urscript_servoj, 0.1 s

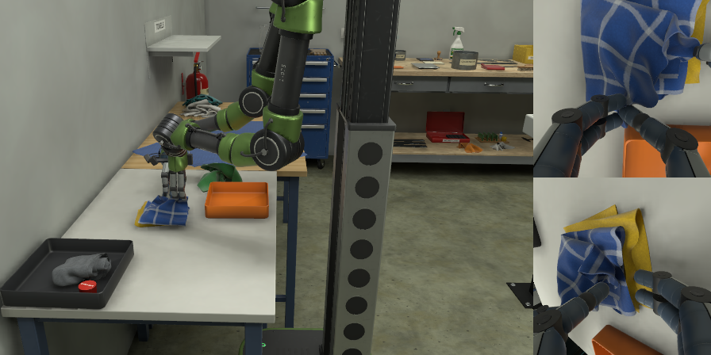R joints 19 10 61 70 -103 66, 470 -164 52, 0 59 -81, 0 -81 -59, 27, tips 0 -23 145, 12 21 147, -12 21 146. L joints -33 1 92 35 -74 116, 406 -59 85, 0 0 -100, -4 -100 0, 0, tips 0 6 144, 12 -5 146, -12 -6 146. Torso joints 760. Base. Camera 141 1305 686, 0 -93 -37, -100 -1 1
servoj([0.3267, 0.1659, 1.0731, 1.2269, -1.7913, 1.1567]) # right
rq_move(201) # right
set_thumb([0.000, -0.023, 0.145]) # right
set_index([0.012, 0.021, 0.147]) # right
set_middle([-0.012, 0.021, 0.146]) # right
servoj([-0.5680, 0.0172, 1.6082, 0.6181, -1.2840, 2.0289]) # left
rq_move(255) # left
set_thumb([0.000, 0.006, 0.144]) # left
set_index([0.012, -0.005, 0.146]) # left
set_middle([-0.012, -0.006, 0.146]) # left
set_torso([0.760])
set_base([0.000, 0.000, 0.0000])

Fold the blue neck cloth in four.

servoj([0.3061, 0.1620, 1.1522, 1.2007, -1.7803, 1.2266]) # right
rq_move(200) # right
set_thumb([0.000, -0.023, 0.146]) # right
set_index([0.012, 0.021, 0.146]) # right
set_middle([-0.012, 0.022, 0.146]) # right
set_thumb([0.000, -0.013, 0.134]) # left
set_index([0.012, 0.010, 0.139]) # left
set_middle([-0.012, 0.008, 0.139]) # left
